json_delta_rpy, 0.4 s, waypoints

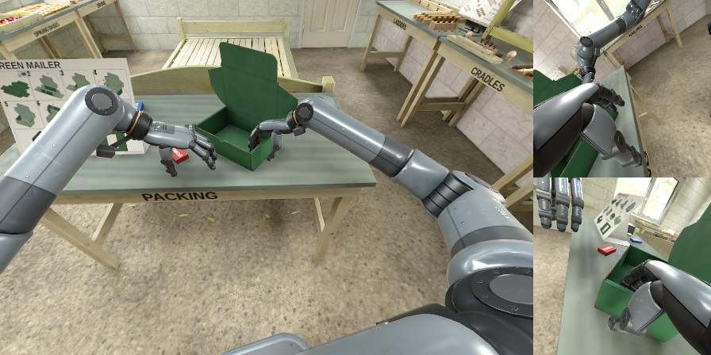R 640 -141 837, -7 34 -94, 74 65 18, 45, tips 16 16 123, 26 78 125, 6 77 124, -15 78 121. L 559 62 901, -1 -14 -99, 4 99 -14, 85, tips 17 4 124, 28 -97 125, 6 -98 125, -17 -98 121. Base. Head -15 48. Camera 127 -20 1303, 65 -17 -74, -26 -97 0

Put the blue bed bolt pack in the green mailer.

{"right": {"position": {"x": -1.8, "y": 0.8, "z": 96.1}, "thumb": {"thumb_x": 0.1, "thumb_y": -0.4, "thumb_z": 0.0}, "index": {"index_x": 0.1, "index_y": -0.2, "index_z": 0.0}, "middle": {"middle_x": 0.0, "middle_y": 0.1, "middle_z": 0.0}, "ring": {"ring_x": -0.5, "ring_y": 0.0, "ring_z": -0.2}}, "left": {"position": {"x": 0.1, "y": 0.0, "z": 94.6}, "grip": 0.88, "thumb": {"thumb_x": 0.1, "thumb_y": 0.0, "thumb_z": 0.0}, "index": {"index_x": -0.3, "index_y": 0.7, "index_z": -0.3}, "middle": {"middle_x": 0.0, "middle_y": 0.6, "middle_z": 0.2}, "ring": {"ring_x": 0.2, "ring_y": 0.7, "ring_z": -0.1}}}
